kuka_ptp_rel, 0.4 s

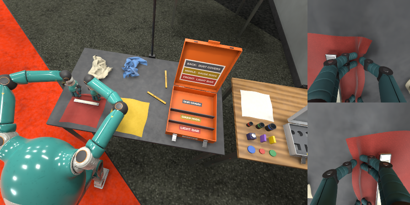R joints 120 50 -76 87 96 -90 -117, 563 -76 17, -1 0 -100, -100 -2 1, 6, tips 0 -13 145, 12 10 147, -12 11 147. L joints 141 50 -110 88 -64 69 59, 562 84 17, 0 -2 -100, 100 1 0, 3, tips 0 9 145, 12 -11 146, -12 -10 146. Torso joints 316. Base. Camera 38 -569 1124, 46 5 -89, 19 -98 5

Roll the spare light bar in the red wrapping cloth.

R: PTP_REL {A1 -0.01, A2 -0.01, A3 0.00, A4 -0.05, A5 0.00, A6 0.00, A7 -0.05}
R: GRIP(0.0)
R: SET_thumb({thumb_x 0.0, thumb_y 5.0, thumb_z 0.1})
R: SET_index({index_x 0.0, index_y -6.6, index_z 0.2})
R: SET_middle({middle_x 0.0, middle_y -8.3, middle_z -0.2})
L: PTP_REL {A1 0.04, A2 -0.08, A3 0.06, A4 -0.11, A5 0.07, A6 0.11, A7 -0.01}
L: GRIP(0.1)
L: SET_thumb({thumb_x 0.0, thumb_y -6.0, thumb_z -0.1})
L: SET_index({index_x 0.0, index_y 5.0, index_z 0.6})
L: SET_middle({middle_x 0.0, middle_y 4.9, middle_z -0.3})
